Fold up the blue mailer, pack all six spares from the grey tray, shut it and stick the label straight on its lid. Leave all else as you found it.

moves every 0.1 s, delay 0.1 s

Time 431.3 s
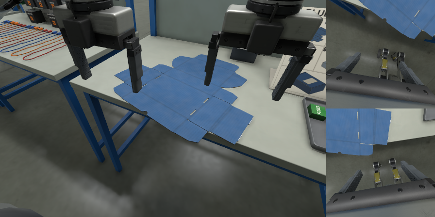C543 R536543315500600500592500462110e590499269 L473543321500600500592500462110e409521318 E523542

hold
R500497500 L500497500
R500490500e500491500 L500490500e500491500
R500482500e500482500 L500482500e500482500
R500476500e500477500 L500476500e500477500
R500475500e499477500 L500475500e501477500
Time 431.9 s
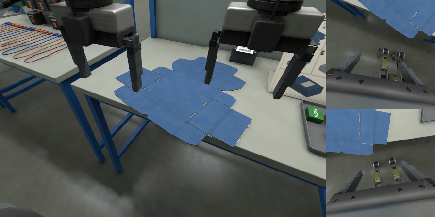C543 R536542315500600500592500462110e590500269 L473543321500600500592500462110e409522318 E523542

R500477500e499478500 L500477500e501478500
R500481500e500480500 L500481500e500480500
R500487500e501482501 L500487500e498483499
hold
hold
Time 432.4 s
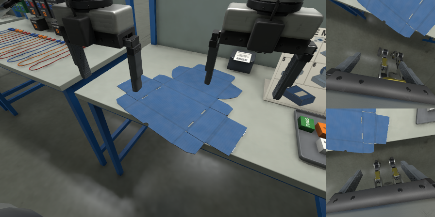C543 R536544316500600500592500462110e590499269 L473544321500600500592500462110e409521318 E523542

hold
hold
hold
B500500501
B500500506
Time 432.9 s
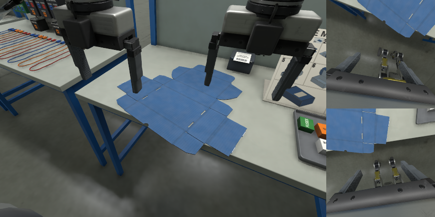C543 R536543315500600500592500462110e590499269 L473544321500600500592500462110e409521318 E523542

B500500515
B501500525
R499499500 B501500535
L499500500 B501500544
R499500500 B501500551
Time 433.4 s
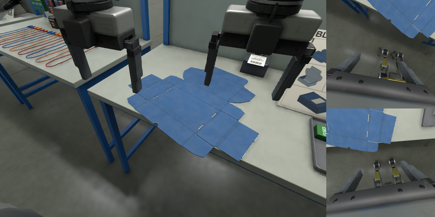C543 R536543315500600500592500462110e591499268 L473544321500600500592500462110e410521319 E523542

B501500558
B501500565
B501500571
R499500500 B502500576
L499500500 B502500579
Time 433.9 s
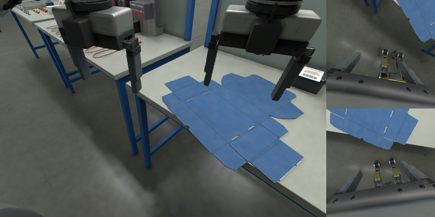C543 R535543315500600500592500462110e591499267 L473543321500600500592500462110e411521320 E523542

B502500581
B501500582
B501500583
B502501582
B502501579
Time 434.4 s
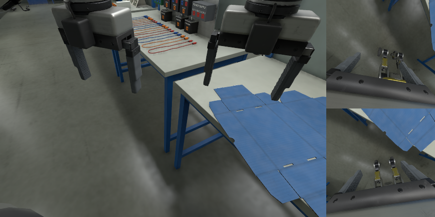C543 R535543316500600500592500462110e591499267 L473544321500600500592500462110e411521320 E523542

B501500575
B501500570
B501500565
B501500558
L501500500 B501500551
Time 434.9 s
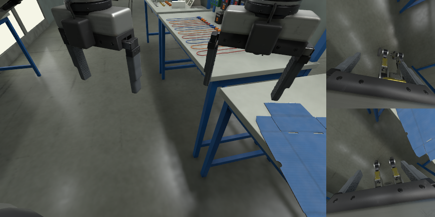C543 R535543316500600500592500462110e591499267 L473544321500600500592500462110e411521319 E523542

B501500543
B501500534
R501500500 B501500525
B500500515
L501500500
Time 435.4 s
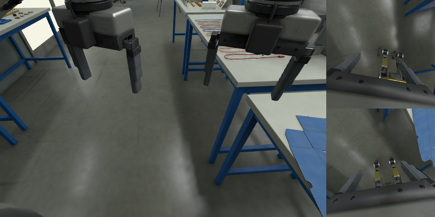C543 R535543315500600500592500462110e590499269 L473543321500600500592500462110e409521318 E523542

R501500499 B503500495
B508500484
B513500474
L501500501 B517499465
R501500500 L501500501 B521499456
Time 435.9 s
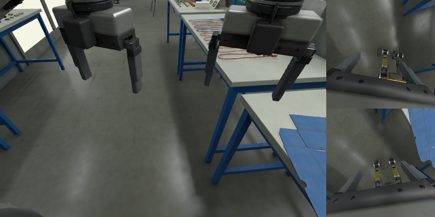C543 R536543315500600500592500462110e589499270 L473544321500600500592500462110e407521316 E523542

B525499447
B529498439
L501500500 B532498433
R501500500 B535498428
B537498424
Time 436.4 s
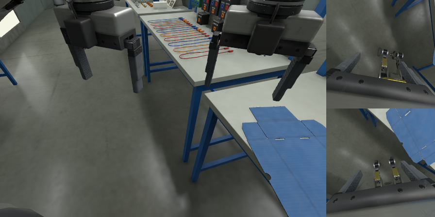C543 R536543315500600500592500462110e589499270 L474543321500600500592500462110e406521314 E523542

B538497420
R501500500 B538497418
B539497418
B539497420
B537497422
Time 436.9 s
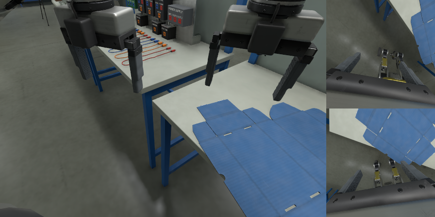C543 R536543315500600500592500462110e588499270 L474543321500600500592500462110e406521313 E523542

B535497425
B533498430
B531498436
B527499443
B523499451
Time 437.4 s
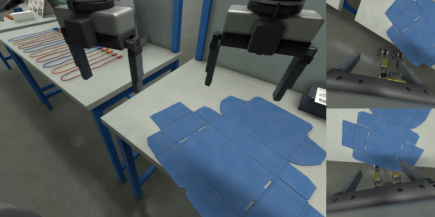C543 R536543315500600500592500462110e589499270 L474543321500600500592500462110e407521314 E523542

B519499460
B515499469
R499500500 L499500500 B510500479
B505500489
R498499500 L498500499
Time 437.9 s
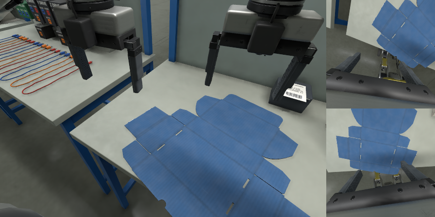C543 R536543315500600500592500462110e590499269 L473543321500600500592500462110e408521317 E523542

hold
hold
hold
hold
E490502
E465507
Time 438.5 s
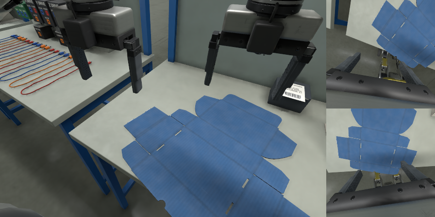C543 R536543316500600500592500462110e590499269 L473543321500600500592500462110e409521318 E523542

E431513
E400518
E383522
E384522
E403518
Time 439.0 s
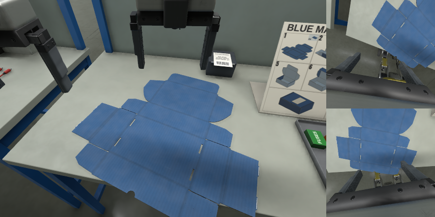C547 R498542324500600500600500503110e567498305 L439542303500600500600500504110e382519274 E498547

E437511
hold
hold
hold
hold
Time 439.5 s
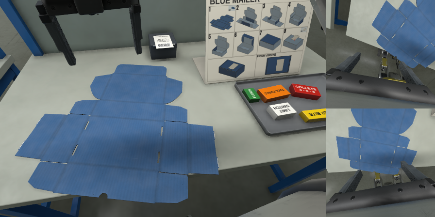C550 R473541321500600500595500531110e544497321 L422541284500600500595500531110e375519240 E482550

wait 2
R500500500500500500460 L501507510500503500460e501496502
R501501501 L502515521500506499500e503494506
R508509504500503500500 L502522532500507499500e505492511
R517518507500506501500 L502526539500506499500e507495518
R526526510500508501500 L502528543501506499500e509502524
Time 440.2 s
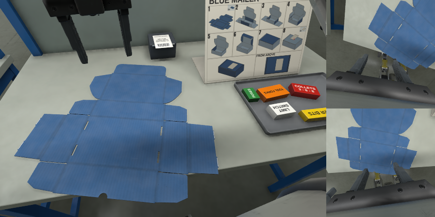C550 R474542321500600500595500530070e545497322 L422547292501600500597499525070e376516242 E482550

R532532513500508501500 L503531545501507499500e511508528
R535535514499507501500 L503532546501507499500
R537537515499507501500 L503532547501507499500
R537538515500508501500 L503532546501507499500
R537539514500508501500 L503532546501507499500
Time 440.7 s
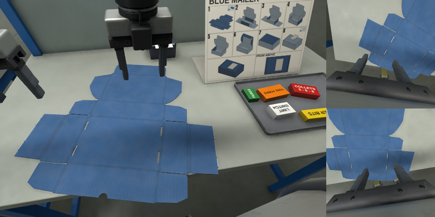C550 R490559328498600500599502516070e564507324 L423563316503600500599497513070e382520257 E482550

R535540514500507501500 L503534544501506500500
R533542513500507501500 L503537542501506500500
R528545511500508501500e525518493 L502542536501507499500
R523548509500508501500 L502546530501507499500
R515548507500507500500 L502547521501506499500
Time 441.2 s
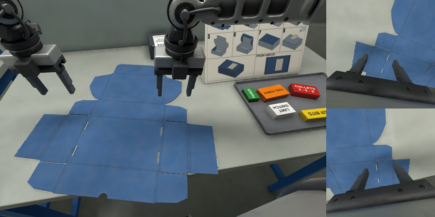C550 R508582335496600500600504502070e581518321 L425582338504600499600496500070e394529272 E482550

R510546504500507500500 L502546513501506499500
R505538502500505501500 L500539506501504499500
R502529501500503501500 L500530502
R500520500 L500520501
R499512500 L501513500500501500500
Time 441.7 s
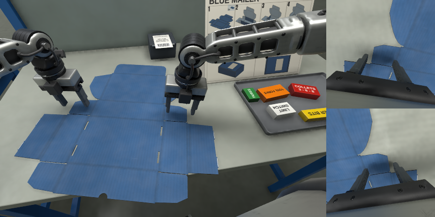C550 R513604337495600500600505492070e584528321 L425603345505600500600495492070e400539277 E482550

R500507500 L500507500
R500504500 L500504500
L500503500
hold
hold
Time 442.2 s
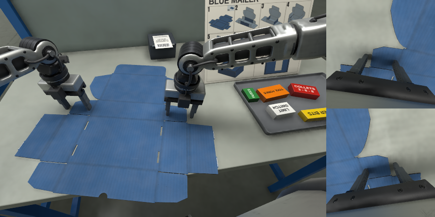C550 R513607337495600500600505491070e583530321 L425607345505600500599495491070e401540277 E482550

R498502500 L502502500
R495501501 L505501500
R491501501 L509501500
R489500501 L511501499
R492500500 L508501499
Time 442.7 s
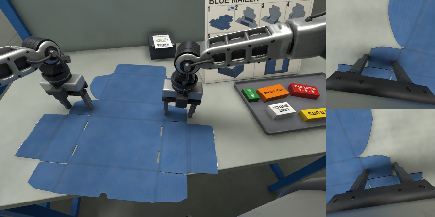C550 R511607337496600500600504491071e581530322 L427607345504600500600496491071e402540278 E482550

L504500500
R497496500 L504496500
R496493501 L504493500
R493493504500499502500 L501494500500499499500
R490496508500497502500 L498497499500497499500
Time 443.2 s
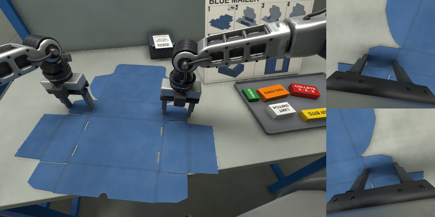C550 R510606338496600500600504491072e580529322 L428605345504600500600496491071e402540278 E482550

R486498514501494501500 L492499499500495499500
R481499520501492501500 L488499499500493498500
R476498525500491502500 L484499499500491498500
R473498528500489502500e471500508 L481500499500490499500
R471499529500488502500 L481500498500489499500
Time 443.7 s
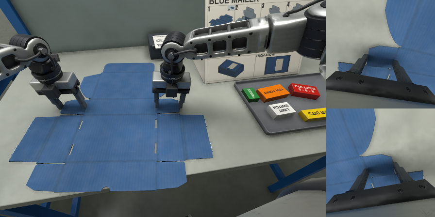C550 R503605347496600499600504503072e572530325 L420605344504600500600496504071e399539275 E482550

R470499529500489501500 L481500498500489499500
R472499525500490501500 L484500498500490498500
R475498521501491502500 L487500498500492498500
R481498514501493502500 L492500499500494499500
R486499508500495502500 L496499500500496499500
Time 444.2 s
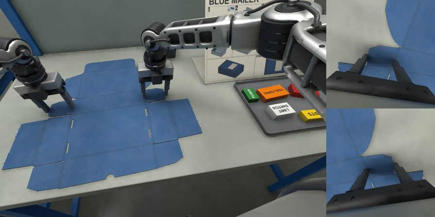C550 R491605361496600499597504522071e554532328 L410606343504600501597496522071e395539272 E482550

R491499503
hold
R496499499 L504499501501500499500
hold
hold
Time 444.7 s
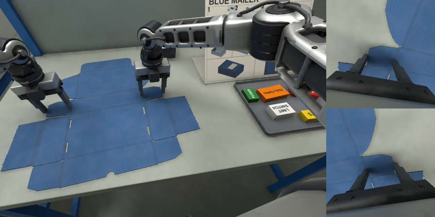C550 R489606362496600499597504524072e552533328 L409605342504600501597496524071e395539272 E482550

R495493499 L505493501
R494487499 L506487502
R492483498 L508483503
R490482497 L510483503
R488483496 L512484503
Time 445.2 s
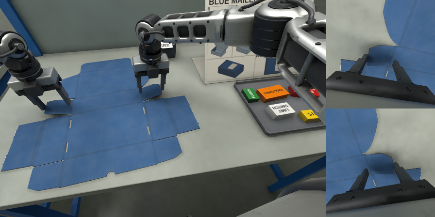C550 R488601362496600499597504524072e552531328 L410600343504600501597496524072e394538272 E482550

R487485496 L513486503
R490487498 L509486503
R491487498501500502500 L509487503501500498500
R498489500504501509500 L502489501507499493500
R507492502507502517500 L493492498514498488500
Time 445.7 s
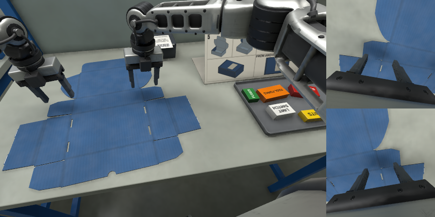C550 R482593361492600500597507524070e549528328 L416593344507600503597493524070e395534273 E482550

R517502504509503524500 L483502495519497483500
R522514505509504528500 L478514494521496480500
R519523505509506528500 L481523496521494479500
R511523503508507525500 L488523498519493481500
R499514499505504516500 L500514500512496489500
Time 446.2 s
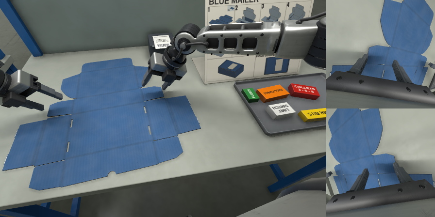C550 R491599363451585518587545521070e579535323 L407599342536585538586454522070e381543252 E482550

R489503497 L510504503505498496500
R484495496 L516495505
R481490495e488492507 L520490504
R480485495e488491507 L521484505e501493508
R485481497500500500480 L515481504500500500480e500490507
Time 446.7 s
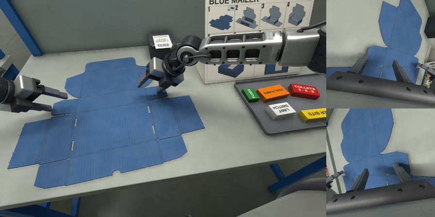C550 R485597361444580521582553521070e581537321 L413597344540580545582447520070e380546247 E482550

R486483496 L514483503e500491505
R486489496499500500462 L515489503499501500462
R484495496498499498500 L516496504497502501500
R482500496496497495500 L518501505494503503500
R478505495496496493500 L521505505493503504500
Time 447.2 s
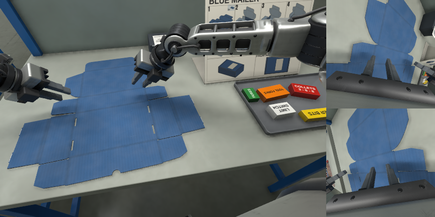C550 R477591359445581519583551520031e575534324 L421591346540581542583449520030e381543252 E482550

R475509494495497492500 L525508506492503505500
R475513494494497493500 L524513506492504504500
R478517495494496494500 L522517505491504503500
R484518496493495495500 L517519504491504501500
R488516497493496497500 L513516503492504499500
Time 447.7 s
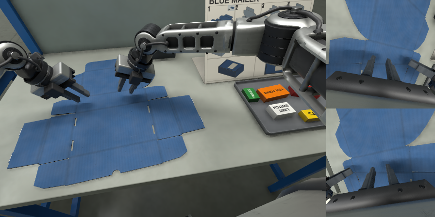C550 R465598356455589506588543522031e557535327 L433598349536589526588458522030e389543265 E482550

R493512498495498499500 L507512501
R498505499 L502504500
R502489500 L498489500500500500500
R505475501 L495475499
R509466503 L491467498
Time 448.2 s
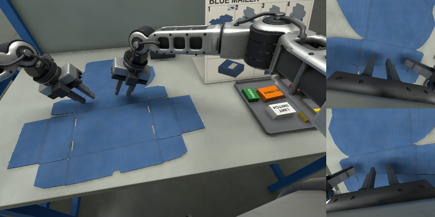C550 R463599356457590500588542522031e552538327 L435599349538590520588458522030e394544269 E482550

R513465502500500499500 L487465495
R517470493500500497500 L488470485498500503500
R520478481500500494500 L491478473497501505500
R526488469500499492500 L491487461496501506500
R532496462500499492540 L489496453496500507540
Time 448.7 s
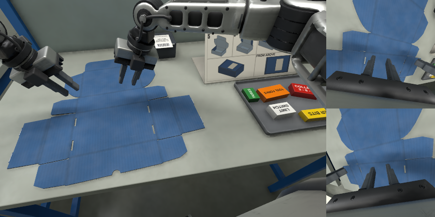C550 R473583349463593500591536522031e562527327 L429583338533593517591464522030e385535261 E482550

R536504459499499492500e530490494 L488505447496500507500
R537509457499500492500e529492493 L488509445496501507500
R537512456499500492500e527494492 L488512444495501506500
R536513457499499492500 L488513444495501506500e485497461
R536514457499499492500 L488515445496501507500e488496461
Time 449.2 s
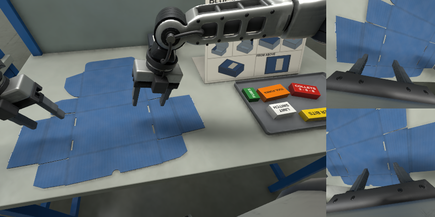C550 R491586329475597500594524523071e574523324 L423586312522597511594476524070e377533246 E482550

R534516459500499492500 L489516448496500507500e491497463
R526524465500499492500 L493524457495500506500e495503474
R517529474499500492500 L497528469496501506500e498505486
R509529484499500492500 L500529482496501507500
R504524491499499493500 L501524490496500506500
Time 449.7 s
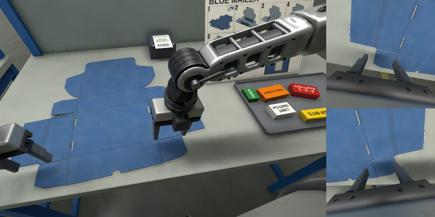C550 R505600310491600499597509523071e578526323 L420600290508600504597491524070e373535230 E482550

R501514496500499495500 L501514496497500504500
R500505499500500498500 L500505499
hold
hold
R509502502 L502502502500501500500
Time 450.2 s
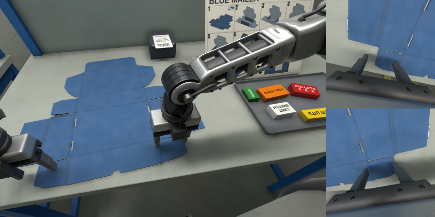C550 R505603309495600499597505524071e575528324 L420603288505600501597495524070e373536232 E482550

R516504503500501500500 L504504503
R510508502 L506508503
R498510499 L507510502
R489508497 L509508502
R486503497 L509503502
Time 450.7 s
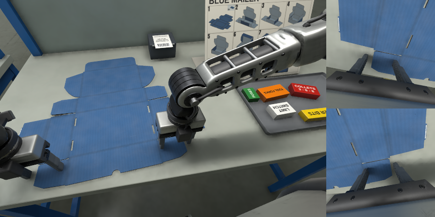C550 R508607310495600499597505523071e579529323 L422607290505600501597495523071e374538235 E482550

R488501498 L507501501
L504500501
R496497499 L503497501
R496492499 L504492501
R495487499 L505487501
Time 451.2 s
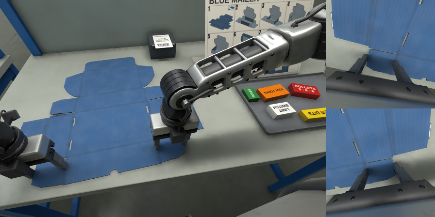C550 R505606309496600499597504523072e574530324 L424606290504600501597496523072e375538237 E482550

R494484499 L506485501
R492483498 L507484502
R490483498 L509483502
R488484497 L511484502
R487486497 L513486503
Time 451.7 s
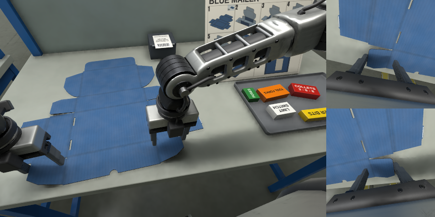C550 R503598309497600499597503523072e573526325 L426598291503600501597497524072e374536238 E482550

R486488497 L514488503
R486490497 L514490503
R489494498 L510495502
hold
hold
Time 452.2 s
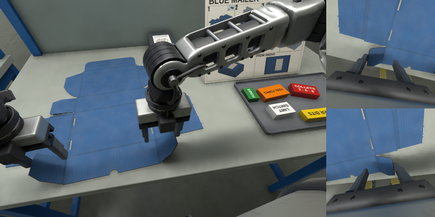C550 R498592308497600499597503523072e569523326 L430592292503600501597497524072e376534243 E482550

hold
R501498500498500510500 L499498500502501490500
R507496501496500518500 L493496499504501482500
R516504503494500523500 L485504497505501477500
R521514505494500525500 L479514495506500475500
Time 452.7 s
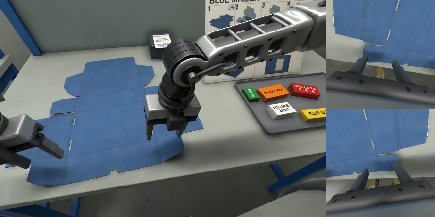C550 R502592308476597494594524522071e585527320 L427592291524597505595476522070e373534230 E482550

R519522504494500525500 L481521496506500475500
R512523502495500522500 L488523497506500478500
R499515500497500513500 L500515501504500487500
R488504498499500505500 L510504503
R484495497 L516495504
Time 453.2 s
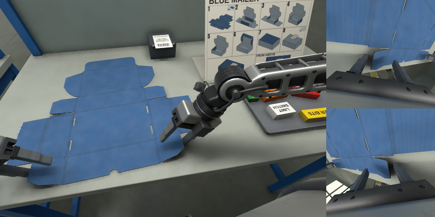C550 R505600309449585488583553519071e603534307 L423600290552585512583447519070e372536217 E482550

R485490497e489496511 L516490503
R485484497e489492511 L515484503
R485481496500500500480 L515481503500500500480
R485483496 L515483504
R485489496500500500465 L515489504500500500465e500497510
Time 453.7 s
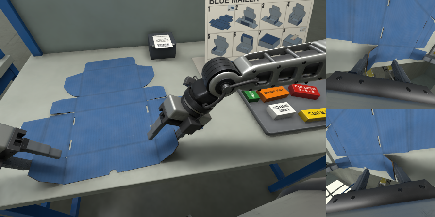C550 R498593307448585488582553519052e597533312 L431593292551585512583447519052e372536221 E482550

R483495496501500498500 L516495504500500501500
R481500496501500496500 L518500504499500503500
R478505495501500495500 L522505505498500505500
R475509495501500494500 L525509506499500506500
R476513495501500494500 L525513506499500506500
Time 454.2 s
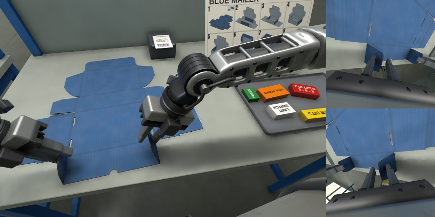C550 R487593305454588489586548520031e585532320 L441593294546588510586452520031e373536229 E482550

R478517495501500495500 L522517505499500505500
R483518496 L517519504
R488517497 L512517503
R493512498 L507512501
R497504499 L503504500
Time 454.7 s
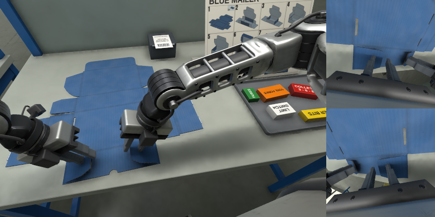C550 R478601303459591490588542521031e570536325 L451601296541591510588458520031e376541241 E482550

R501489500 L499489500
R505475501e507483500 L496475499
R510467502e512478499 L491467498e495482492
R513466505 L486466498
R512471515501500497500 L483470508499500503500
